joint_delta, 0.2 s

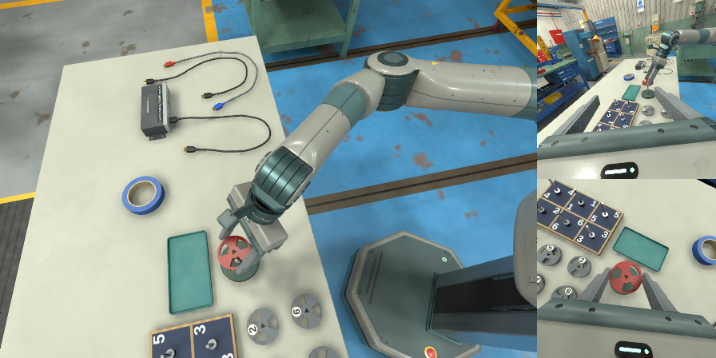R joints 86 -6 -79 73 -108 73 -156, 668 257 121, 27 38 -88, 81 -58 0, 74. L joints -10 52 71 119 -73 87 -21, 410 551 303, 84 -47 -28, -50 -87 -3, 128. Torso joints 657. Camera 530 339 710, 21 -41 -89, -91 -41 -3

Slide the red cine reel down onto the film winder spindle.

R489501492501492491501484
